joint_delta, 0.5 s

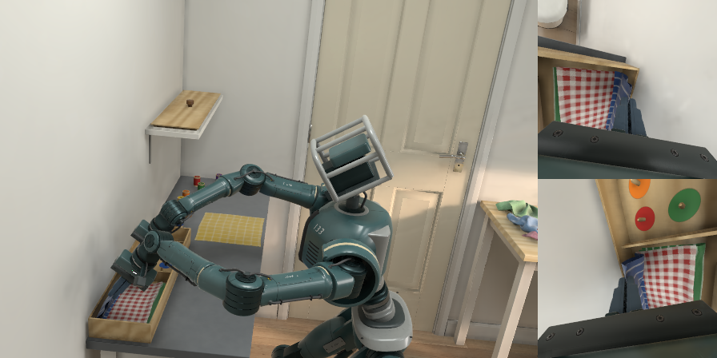R joints 107 -5 -117 52 -90 59 151, 670 33 891, 57 0 -82, -82 0 -57, 2. L joints 97 37 -94 78 -109 66 -43, 668 224 893, 58 1 -81, 81 1 58, 2. Torso joints 246. Base. Camera 247 1452 1752, 2 -93 -36, -99 -6 9

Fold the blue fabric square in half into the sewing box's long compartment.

R500518507550519524515502 L494518499535528533506501 B500500500
